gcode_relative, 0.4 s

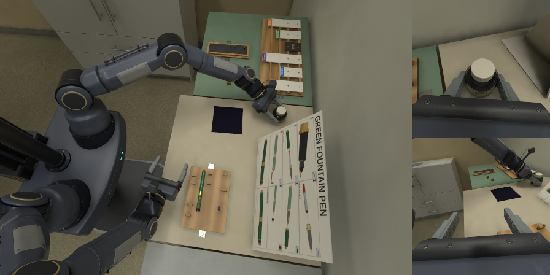R 393 36 137, 14 94 -31, 99 -15 0, 90. L 778 341 26, 74 -34 -58, -42 -91 0, 61. Base. Camera 575 -185 895, -9 40 -91, 99 14 -4

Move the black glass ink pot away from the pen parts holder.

T2 G91 G1 X0.0 Y0.0 Z0.0 A0.0 B0.0 C0.0 S83.8
